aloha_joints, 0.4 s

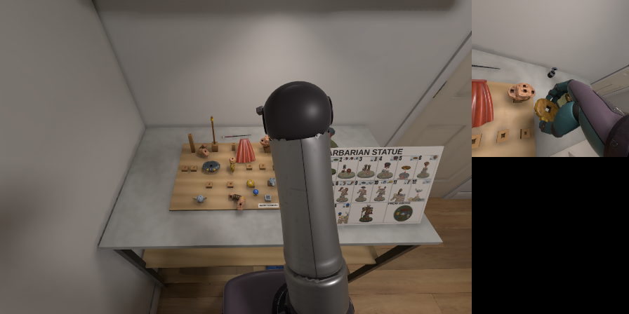R joints -14 39 -24 92 -5 19 36, 652 -63 149, 1 4 -100, 85 -53 -1, 46, tips 15 15 124, 24 76 125, 7 76 125, -10 43 56, -22 42 51. Torso joints 716. Base. Camera 21 152 759, 66 -2 -75, -3 -100 0
[-0.246, 0.673, -0.417, 1.599, -0.083, 0.337, 0.627, 0.47, 0.015, 0.015, 0.124, 0.024, 0.076, 0.125, 0.007, 0.076, 0.125, -0.010, 0.043, 0.056, -0.022, 0.042, 0.051, 0.716, 0.000, 0.000, 0.000]

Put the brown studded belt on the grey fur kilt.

[0.394, 0.743, 0.118, 1.345, -0.013, 0.420, -0.018, 0.32, 0.016, 0.031, 0.122, 0.024, 0.068, 0.124, 0.006, 0.069, 0.123, -0.011, 0.043, 0.056, -0.022, 0.042, 0.051, 0.716, 0.000, 0.000, 0.000]
